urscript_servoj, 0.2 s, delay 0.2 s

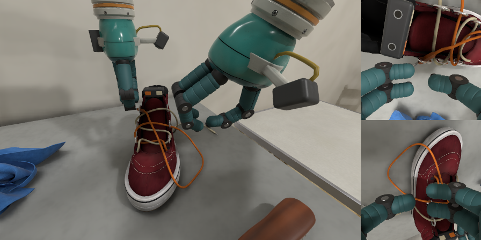R joints 88 67 -85 132 67 -55 -2, 393 -93 930, 29 34 -89, -12 94 32, 11, tips 0 -15 129, 12 14 131, -12 14 130. L joints 108 31 -99 77 109 -70 68, 503 19 923, -1 0 -100, -100 -9 1, 14, tips 0 16 129, 12 -15 131, -12 -15 131. Torso joints 480. Base. Head -12 30. Camera 196 -19 1059, 85 -18 -50, -21 -98 0
servoj([1.5336, 1.1722, -1.4768, 2.3105, 1.1617, -0.9512, -0.0294]) # right
rq_move(233) # right
set_thumb([0.000, -0.015, 0.129]) # right
set_index([0.012, 0.014, 0.131]) # right
set_middle([-0.012, 0.014, 0.130]) # right
servoj([1.8786, 0.5461, -1.7347, 1.3416, 1.8938, -1.2285, 1.1783]) # left
rq_move(227) # left
set_thumb([0.000, 0.016, 0.129]) # left
set_index([0.012, -0.015, 0.131]) # left
set_middle([-0.012, -0.015, 0.131]) # left
set_torso([0.480])
set_base([0.000, 0.000, 0.0000])
set_head([-0.2091, 0.5261])

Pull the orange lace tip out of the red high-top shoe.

servoj([1.5219, 1.2070, -1.5001, 2.3124, 1.1760, -0.8756, -0.2682]) # right
set_thumb([0.000, -0.014, 0.130]) # right
set_index([0.012, 0.013, 0.130]) # right
servoj([1.8782, 0.5480, -1.7358, 1.3445, 1.8906, -1.2241, 1.1822]) # left
rq_move(226) # left
set_base([0.000, 0.000, -0.0002])
